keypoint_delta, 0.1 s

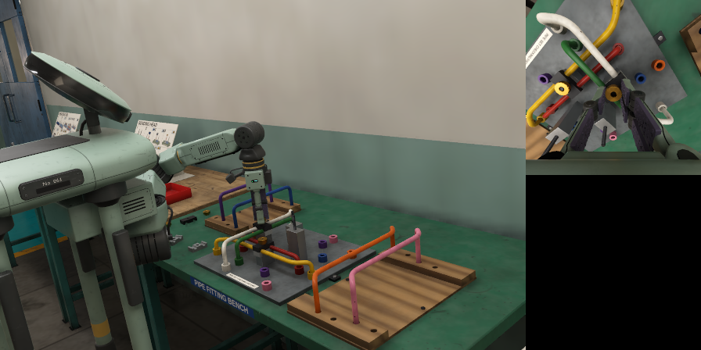R -78 538 1490, 0 100 -1, 3 1 100, 24. Base. Camera 652, -4 27 96, 99 13 0

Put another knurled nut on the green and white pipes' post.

R500500501507500485494500515 B500500500
